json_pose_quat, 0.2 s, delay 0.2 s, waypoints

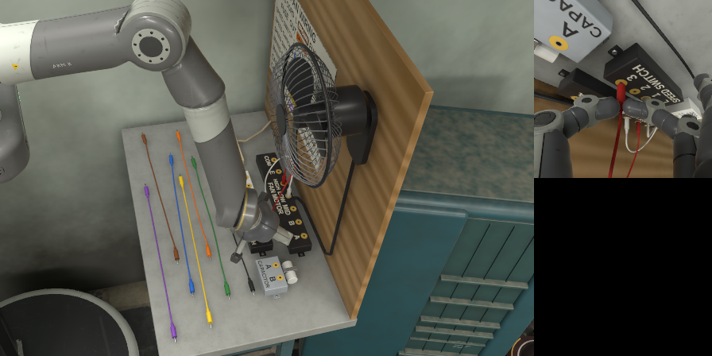R 635 -143 57, 43 34 -84, -62 78 0, 3, tips 0 -16 159, 30 95 176, 0 10 162, -30 94 176. Base. Camera 222 -960 1211, 30 61 -73, 93 -37 7
{"arm": {"position": [0.635, -0.143, 0.057], "rotation": [0.270, -0.318, 0.904, 0.093], "gripper": 0.003, "thumb": [0.000, -0.016, 0.159], "index": [0.030, 0.095, 0.176], "middle": [0.000, 0.010, 0.162], "ring": [-0.030, 0.094, 0.176]}, "base": [0.000, 0.000, 0.000]}

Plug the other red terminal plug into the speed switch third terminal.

{"arm": {"position": [0.635, -0.143, 0.045], "rotation": [0.266, -0.318, 0.905, 0.092], "gripper": 0.000, "thumb": [0.000, -0.001, 0.149], "middle": [0.000, -0.016, 0.144]}}
